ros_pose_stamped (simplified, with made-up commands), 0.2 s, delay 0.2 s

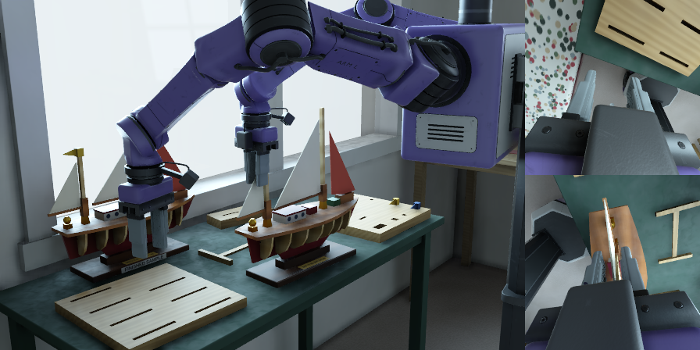R 485 118 255, 0 0 -100, 97 -23 0, 24. L 477 481 212, 0 0 -100, 4 -100 0, 45. Base. Camera -268 1235 598, 53 -81 -24, -84 -55 -2
right_pose: {position: {x: 0.4845, y: 0.1181, z: 0.2551}, orientation: {x: 0.784, y: 0.621, z: 0.001, w: 0.001}}
right_gripper: {position: 0.0242}
left_pose: {position: {x: 0.4770, y: 0.4806, z: 0.2120}, orientation: {x: 1.000, y: 0.021, z: 0.001, w: 0.001}}
left_gripper: {position: 0.0445}
base: {forward: 0.0000, left: 0.0000, turn_left: 0.000}

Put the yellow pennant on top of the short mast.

right_pose: {position: {x: 0.4846, y: 0.1183, z: 0.2853}, orientation: {x: 0.784, y: 0.621, z: 0.000, w: 0.001}}
left_pose: {position: {x: 0.4771, y: 0.4805, z: 0.2120}, orientation: {x: 1.000, y: 0.022, z: 0.001, w: 0.001}}
